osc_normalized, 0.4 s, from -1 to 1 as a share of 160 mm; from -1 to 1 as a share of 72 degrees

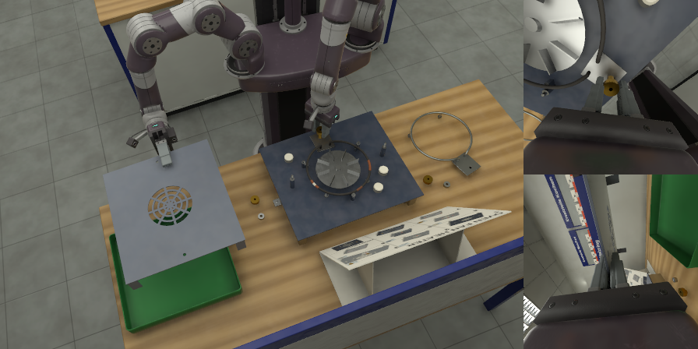R 357 -475 218, 99 12 6, 6 1 -100, 8. L 284 -2 110, 0 0 -100, -81 -59 0, 27. Base. Camera 1086 -286 1277, -51 5 -86, 22 97 -7

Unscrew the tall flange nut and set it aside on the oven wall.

[0.000, 0.000, 0.000, 0.000, 0.000, 0.000, 1.00, 0.000, 0.000, 0.000, 0.000, 0.000, -0.346, 0.11, 0.000, 0.000, 0.000]
